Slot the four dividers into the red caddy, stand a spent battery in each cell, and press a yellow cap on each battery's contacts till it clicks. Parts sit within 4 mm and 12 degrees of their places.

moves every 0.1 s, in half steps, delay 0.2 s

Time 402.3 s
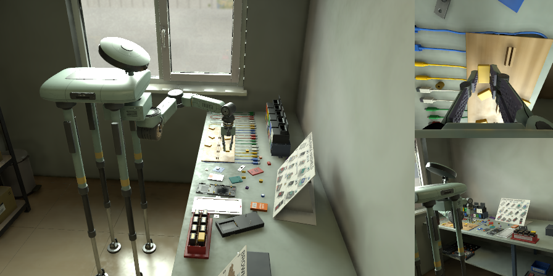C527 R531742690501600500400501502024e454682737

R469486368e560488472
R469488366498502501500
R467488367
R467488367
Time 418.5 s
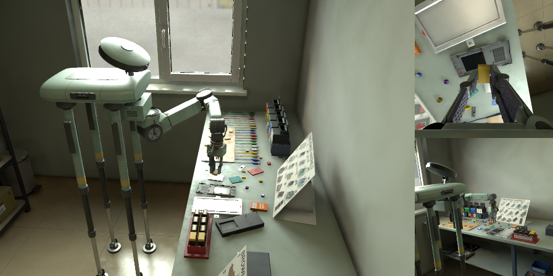C527 R512729600499600501409499541024e503669689

R480488373498480501500
R480490373500480500500
R477492371499482498500
R477494371497482499500
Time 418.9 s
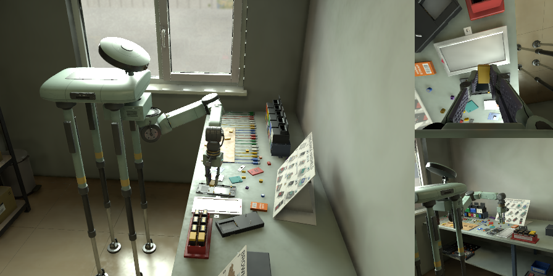C527 R507727572499600501404499527024e509665662

R481496374497484499500
R481498374497486499500
R479500375499488498500
R481502385499490498500
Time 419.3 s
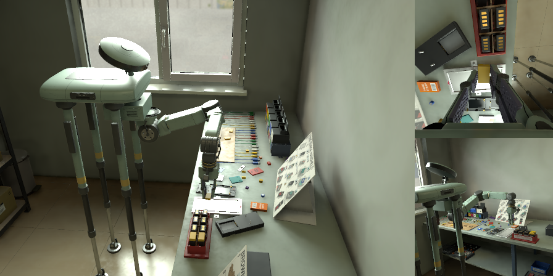C527 R502726545499600501401499515024e507665634

R486504404497494499500
R490510425497496499500
R496516457
R500518478
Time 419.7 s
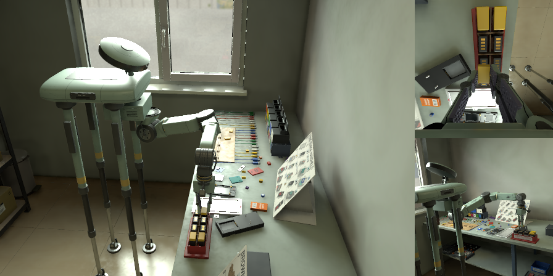C527 R498727524499600501400499509024e501668613

R503512492
hold
hold
hold
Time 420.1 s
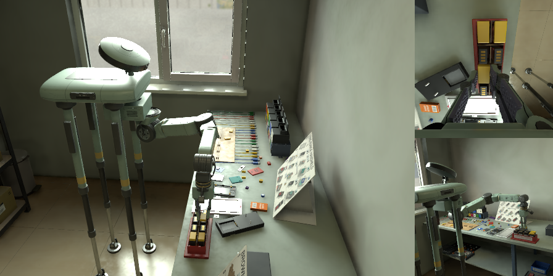C527 R498729521500600500400500509024e500670611

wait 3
R499502492
R499506481500498500500
R499510470
R498512468
